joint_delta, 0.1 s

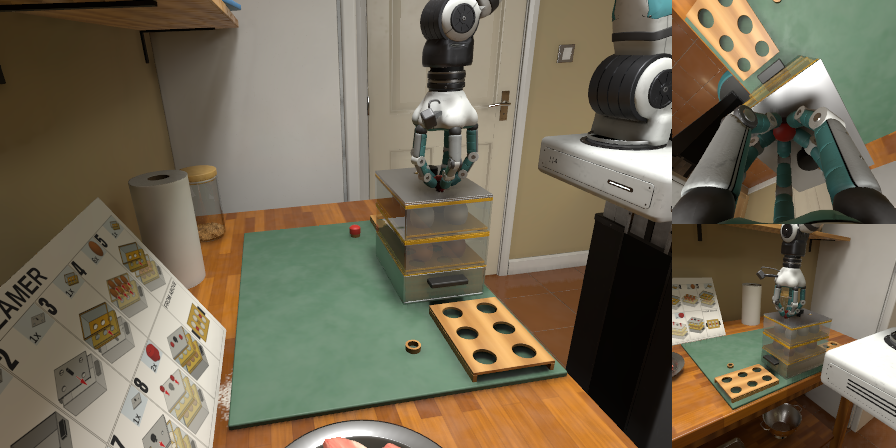R joints -8 4 125 0 51 98, 458 59 234, 0 0 -100, 0 -100 0, 21, tips 0 -18 145, 18 -5 146, 11 15 145, -11 15 146, -17 -5 146. Torso joints 773. Base. Camera 751 756 459, -14 -91 -38, -99 16 -4

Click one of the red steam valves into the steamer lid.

R500504503500492500497t500528480i462510468m479468470r523468468l536512469 B500500500
